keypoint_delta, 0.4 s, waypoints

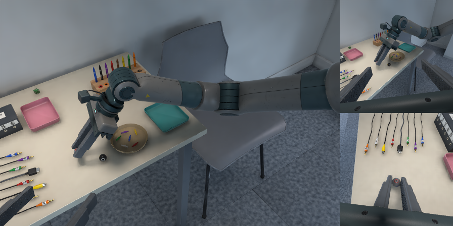R -273 712 553, -58 78 -22, -35 0 94, 22. L -219 540 301, 23 39 89, 97 -13 -19, 128. Camera 1519, 0 71 70, 100 0 0

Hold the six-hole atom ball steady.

R500512498492500521508500479 L500500501501500500501499500
